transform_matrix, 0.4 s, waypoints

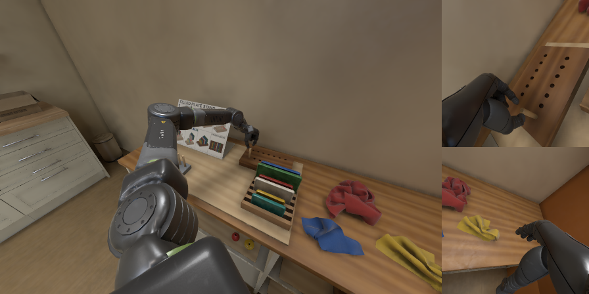R 502 -190 312, 0 0 -100, 100 0 0, 96, tips 15 -12 123, 21 106 124, 4 106 125, -13 107 122, -28 104 102. L 508 560 139, 4 -1 -100, -100 0 -4, 10, tips 15 -29 124, 15 -65 126, 7 -43 73, -10 -40 64, -22 -40 58. Base. Head 60 36. Camera 46 77 609, 40 70 -59, 86 -51 -2
right matrix: 0.000 1.000 -0.003 0.502 1.000 0.000 -0.001 -0.190 -0.001 -0.003 -1.000 0.312; gripper: 0.096; thumb: 0.015 -0.012 0.123; index: 0.021 0.106 0.124; middle: 0.004 0.106 0.125; ring: -0.013 0.107 0.122; little: -0.028 0.104 0.102
left matrix: -0.001 -0.999 0.044 0.508 -1.000 0.001 -0.006 0.560 0.006 -0.044 -0.999 0.139; gripper: 0.010; thumb: 0.015 -0.029 0.124; index: 0.015 -0.065 0.126; middle: 0.007 -0.043 0.073; ring: -0.010 -0.040 0.064; little: -0.022 -0.040 0.058
base: 0.000 0.000 0.000
head: 1.041 0.625

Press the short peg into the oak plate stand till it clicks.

right matrix: 0.000 1.000 -0.003 0.503 1.000 0.000 0.000 -0.190 0.000 -0.003 -1.000 0.312
left matrix: -0.001 -1.000 -0.001 0.525 -1.000 0.001 0.002 0.559 -0.002 0.001 -1.000 0.138; gripper: 0.009; thumb: 0.015 -0.028 0.124; middle: 0.007 -0.044 0.073; ring: -0.010 -0.040 0.066; little: -0.021 -0.039 0.060
